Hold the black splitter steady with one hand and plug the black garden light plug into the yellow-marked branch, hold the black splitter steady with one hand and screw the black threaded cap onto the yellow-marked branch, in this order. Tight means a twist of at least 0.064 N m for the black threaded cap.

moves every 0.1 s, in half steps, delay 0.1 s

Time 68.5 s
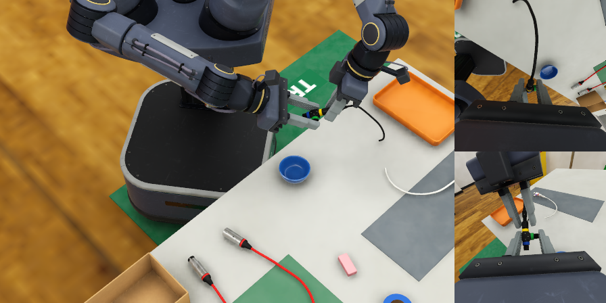C553 R533792495588547501495512401035e417754534 L539791497462592500488495401025e541707566

L501504506575470492500
L500504503551480494500
L500504500523490499500
hold
hold
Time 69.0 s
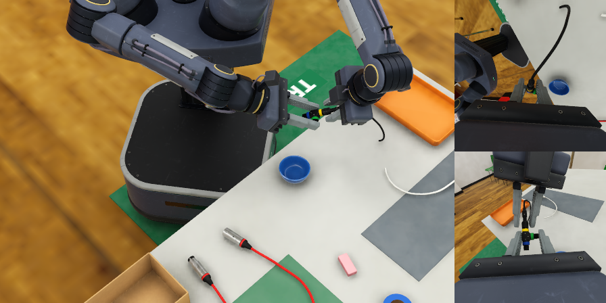C553 R533792495589547501495512401035e416754534 L539791498463586535508541409025e540718547

L502504497500500500475
hold
hold
hold
hold
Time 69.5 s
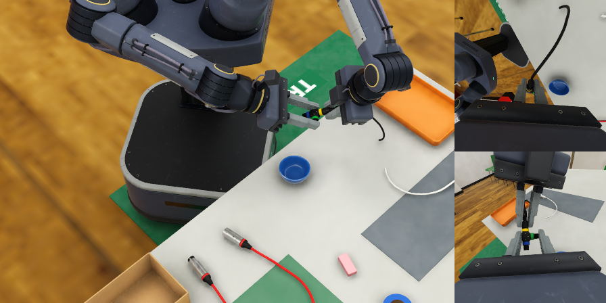C553 R533792495589546501495512401035e416754534 L539791498463586535509541409014e540718547

L501504496483508503500
L502506494459518505500
L502504494435528508500
L501504491417536510500
L500502490410538509500
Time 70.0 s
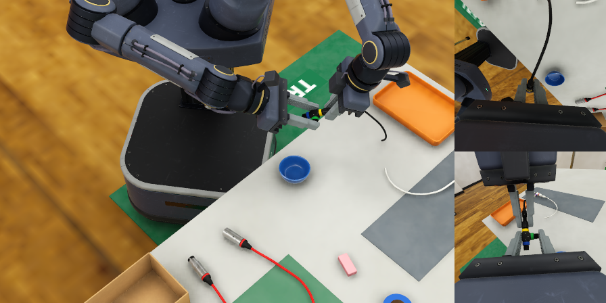C553 R533792495589546502496512401035e416754533 L539792497462592508493506400014e540711557

L500502490413536509500
L499500492418534508500
L499500492423534509500
L499500492424534507500e523504541
L499500492423534509500e546520535
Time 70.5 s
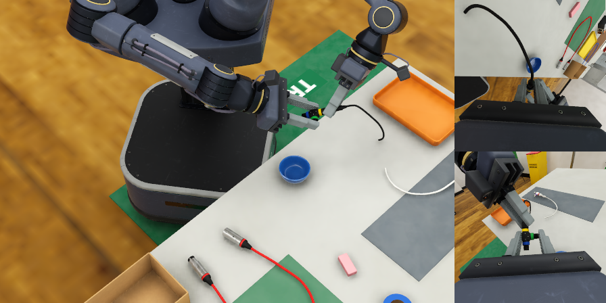C553 R533792495588547502496512401035e417754534 L539791496449573454466434433014e542703577

L499498494424534507500
L496496495417536507500
L493496495410538509500e585570501
L495496497411538511500
L498498499423532509500
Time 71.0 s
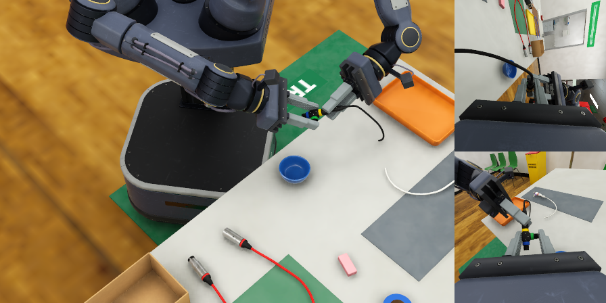C553 R533792495588547501495511401035e417753534 L538789495427523436463408509014e560717580

L497500498443524504500
L497502498472512502500
L498502499
hold
hold
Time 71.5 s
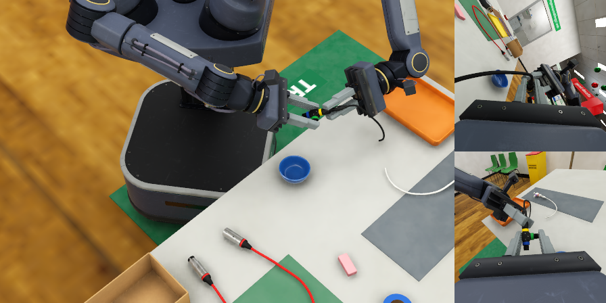C553 R533792495589546501495511401035e416754534 L538789495418501442468415543014e572732578

L500504497489506502500
L498502499480510503500
L500502500476512503500
L498502499476510503500
L500502497486506502500
